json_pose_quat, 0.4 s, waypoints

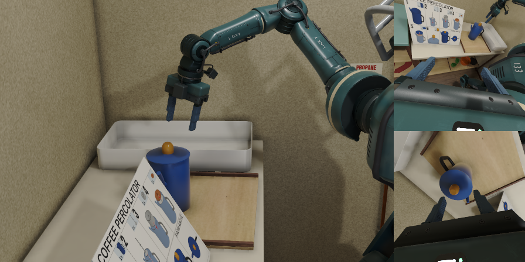R 464 -437 269, 19 -11 -98, -57 80 -20, 65. L 256 257 373, 44 -74 -50, -79 -59 17, 110. Base. Camera 905 884 771, -32 -88 -36, -93 36 -4
{"right": {"position": [0.464, -0.437, 0.269], "rotation": [0.076, -0.309, 0.944, -0.082], "gripper": 0.065}, "left": {"position": [0.256, 0.257, 0.373], "rotation": [0.289, 0.792, -0.350, 0.408], "gripper": 0.110}, "base": [0.000, 0.000, 0.000]}

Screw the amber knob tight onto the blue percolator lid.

{"right": {"position": [0.452, -0.430, 0.277], "rotation": [0.097, -0.308, 0.941, -0.101]}}
